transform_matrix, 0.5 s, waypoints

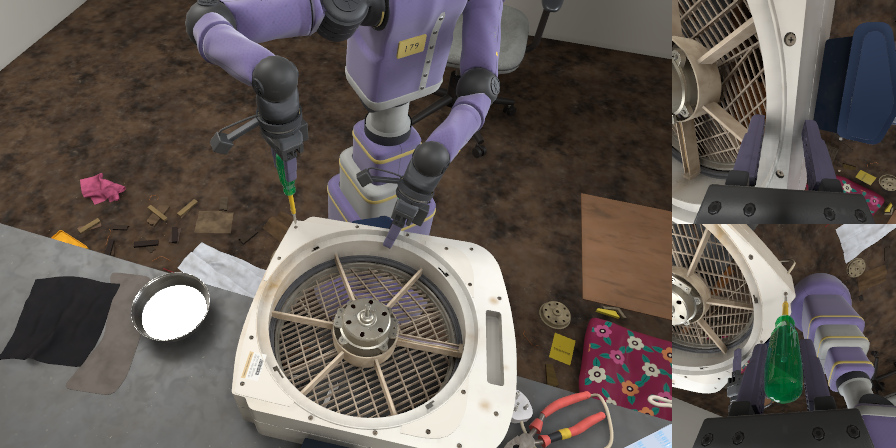R 257 -377 1017, 0 0 -100, -99 -13 0, 27. L 351 -207 832, 12 -46 -88, -68 61 -41, 32. Camera 843 -578 1636, -55 28 -78, 45 89 0
right matrix: 0.133 -0.991 -0.002 0.257 -0.991 -0.133 -0.001 -0.377 0.001 0.002 -1.000 1.017; gripper: 0.027
left matrix: -0.725 -0.678 0.122 0.351 -0.647 0.609 -0.459 -0.207 0.237 -0.412 -0.880 0.832; gripper: 0.032

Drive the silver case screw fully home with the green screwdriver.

right matrix: 0.966 -0.258 -0.002 0.264 -0.258 -0.966 0.000 -0.369 -0.002 0.000 -1.000 1.016; gripper: 0.000
left matrix: -0.726 -0.676 0.130 0.351 -0.647 0.605 -0.465 -0.206 0.235 -0.421 -0.876 0.830; gripper: 0.000
